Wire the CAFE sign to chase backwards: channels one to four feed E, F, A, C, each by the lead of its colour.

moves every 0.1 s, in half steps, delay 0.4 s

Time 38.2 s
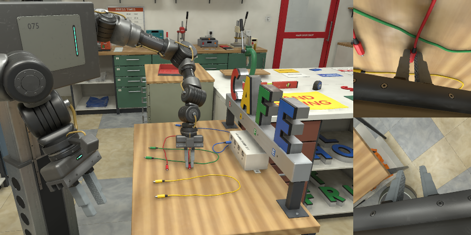C522 R462599365539591488471500404028e386527339 L514659500502594466600500504010e507557574

L574478495500418500500
L572486493500418500500e513500467
L568490496500416500500
L564488496500416500500
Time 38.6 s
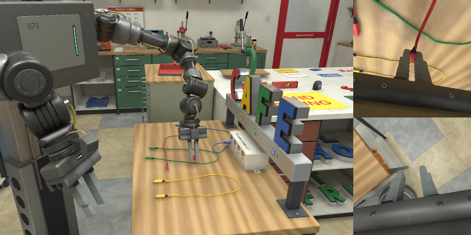C522 R462599365539591488471500404028e386527339 L520649502510594468596500528010e507551578

L562490498500416500500
L568488498500416500500
L570494498500418500500
L572510499502424500500e511512423
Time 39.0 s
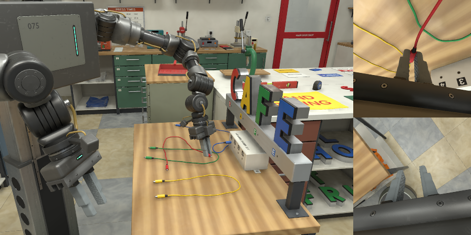C522 R462599365539591488471500404028e386527339 L535645502525594477567500574010e510551573

L570528500502432500500e507516419
L554536501500458500500
L534536501500482498500
L514524503
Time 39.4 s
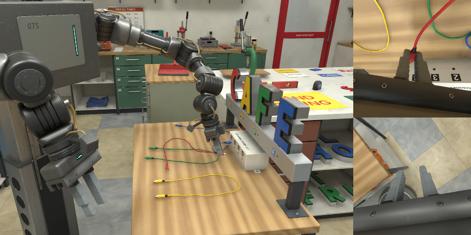C522 R462599365539591488471500404028e386527339 L547643502533594494517501598010e512553562

hold
hold
hold
hold
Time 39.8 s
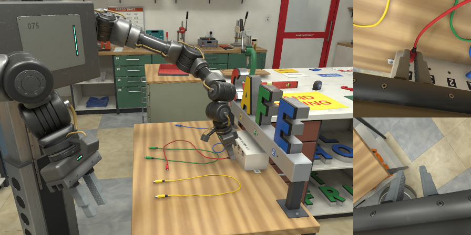C522 R462599365539591488471500404028e386527339 L558649502533594505485500599010e513557550

hold
L510500501500500498500
L518498502502500496500
L522498502
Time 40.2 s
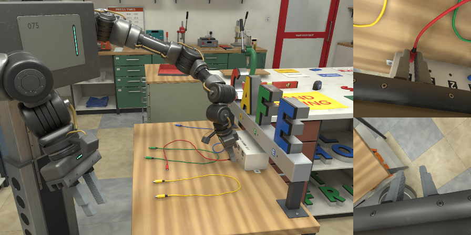C522 R462599365539591488471500404028e386527339 L559651503534594505485500599010e513558550

L520500500500500498500
L520500502
L522500504
L526498502
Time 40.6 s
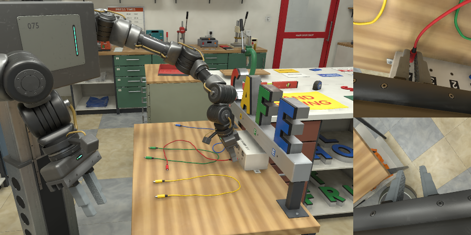C522 R462599365539591488471500404028e386527339 L561651503535594505485500599010e513558549

L530498503
L530498503
hold
hold
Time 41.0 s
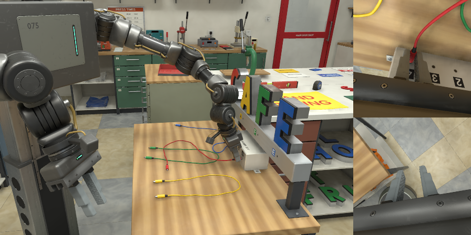C522 R462599365539591488471500404028e386527339 L564651503535594505486500599010e513557548

hold
hold
L512500501
L506500499
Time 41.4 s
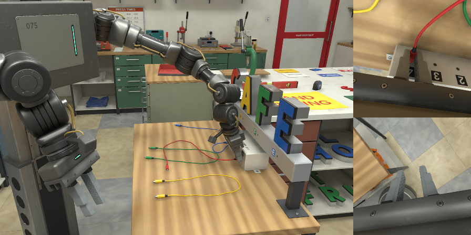C522 R461599365539591488471500404028e386527339 L565651504533594505486499599010e513557546

L500500498
L498500498
hold
hold
hold
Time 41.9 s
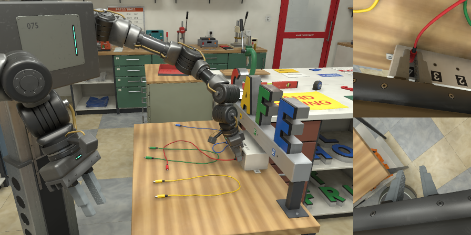C522 R462599365539591488471500404028e386527339 L565651504535594505485500599010e513557547

L502500500500500500518
hold
hold
hold
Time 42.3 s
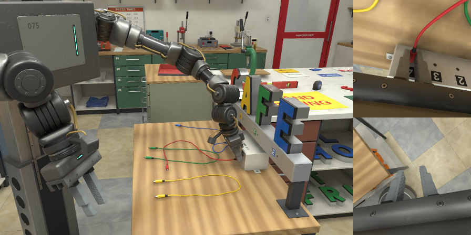C522 R462599365539591488471500404028e386527339 L565651504536593505485500599010e513558548

hold
hold
L498498500
hold
hold
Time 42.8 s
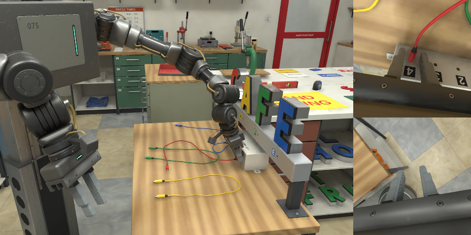C522 R462599365539591488471500404028e386527339 L566651503536593505485500599028e513558547

hold
L484480497500506500500
L461460492500514500500
L438448482500542500500e507466554
L421456473500570502500e504468562
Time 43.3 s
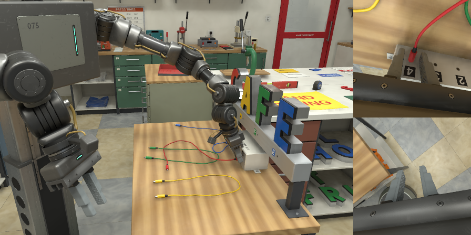C522 R462599365539591488471500404028e386527339 L566651503536593505485500599028e513557547

L419470469500588502500e500472562
L421484467500594502500e497480553
L427496467500594502500e496486541
L429500468500596502500e497488530
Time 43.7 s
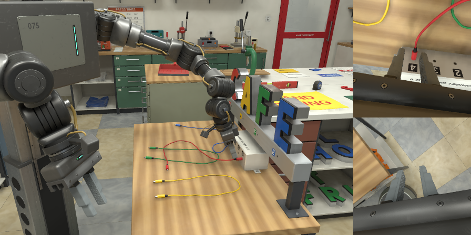C522 R462599365539591488471500404028e386527339 L557643501536593499503500600028e514554553

L431502470500596502500
L433500472500594500500
L433500472500594500500
L436500476500594500500
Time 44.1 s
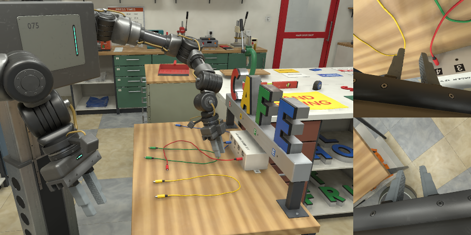C522 R462599365539591488471500404028e386527339 L543640494528594479561500579028e513550563

L436502478500594502500e510488475
L436502478502594502500e513486463
L436500478502592500500e514486453
L432500478500592500500e513490445
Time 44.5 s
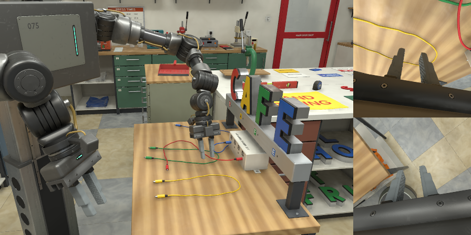C522 R462599365539591488471500404028e386527339 L530640488510594467596499528028e513548566

L430502480500594500500
L428502481500594500500
L426502481502594498500
L422504479502592498500
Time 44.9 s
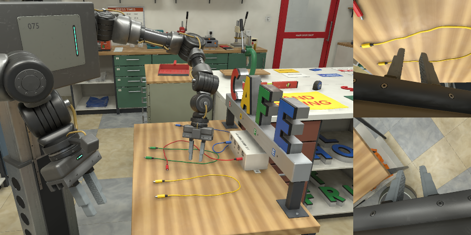C522 R462599365539591488471500404028e386527339 L517641483488594468594500466028e515546560

L418512477502586500500
L418520477500572500500e492506410
L436528482500546500500e490512433
L459528490
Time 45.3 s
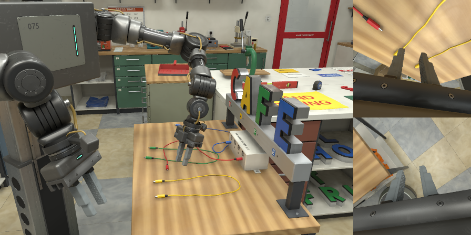C522 R462599365539591488471500404028e386527339 L503641479473594481555500417028e518544547

L482520498
hold
L500502500
hold
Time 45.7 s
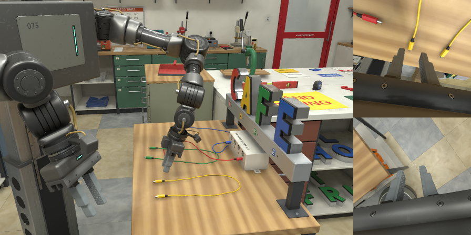C522 R462599365539591488471500404028e386527339 L489645474468594495516500401028e517545530

hold
hold
L494516501
L490536501
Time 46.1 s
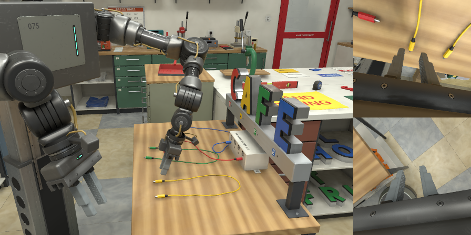C522 R462599365539591488471500404028e386527339 L488647474467594495516500401028e516547528

L486548501
L486546501
L488536499
L490526499
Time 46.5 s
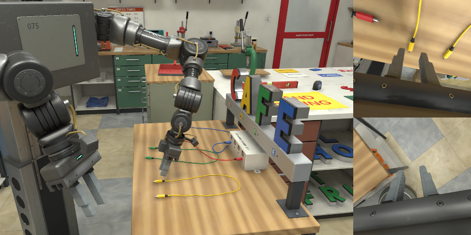C522 R462599365539591488471500404028e386527339 L487649474467594495516500401028e516548528

hold
L498504500
hold
L500500500500500500472
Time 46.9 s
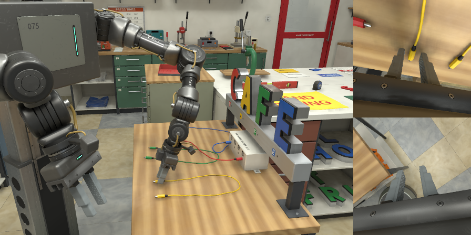C522 R462599365539591488471500404028e386527339 L485657474467594495516500401028e514554526

hold
hold
hold
hold
hold
